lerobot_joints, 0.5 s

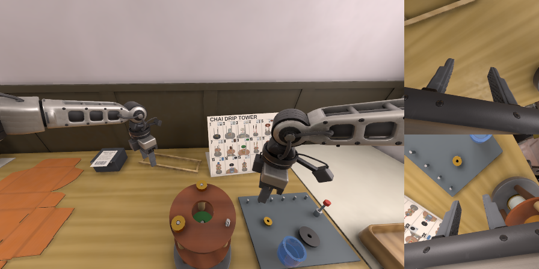R joints 113 31 -116 112 -76 71 -3, 391 -100 207, 0 0 -100, -98 22 0, 37. L joints 105 54 -119 90 -81 73 2, 480 320 161, 0 0 -100, -50 -87 0, 58. Torso joints 455. Base. Camera 127 19 548, 82 18 -54, 21 -98 0
{"right_j1.pos": 113.3, "right_j2.pos": 30.7, "right_j3.pos": -115.8, "right_j4.pos": 111.8, "right_j5.pos": -75.7, "right_j6.pos": 70.6, "right_j7.pos": -3.0, "right_grip.pos": 34, "left_j1.pos": 105.0, "left_j2.pos": 54.2, "left_j3.pos": -118.8, "left_j4.pos": 90.2, "left_j5.pos": -80.9, "left_j6.pos": 73.3, "left_j7.pos": 2.5, "left_grip.pos": 52, "t1.pos": 455.0, "forward.pos": 0.0, "left.pos": 0.0, "turn_left.pos": 0.0}

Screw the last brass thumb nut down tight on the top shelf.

{"right_j1.pos": 102.5, "right_j2.pos": 34.8, "right_j3.pos": -124.0, "right_j4.pos": 108.8, "right_j5.pos": -88.2, "right_j6.pos": 61.4, "right_j7.pos": -27.4, "right_grip.pos": 38, "left_j1.pos": 105.0, "left_j2.pos": 54.1, "left_j3.pos": -118.9, "left_j4.pos": 90.2, "left_j5.pos": -80.9, "left_j6.pos": 73.2, "left_j7.pos": 2.5, "left_grip.pos": 52, "t1.pos": 455.4, "forward.pos": 0.0, "left.pos": 0.0, "turn_left.pos": 0.0}
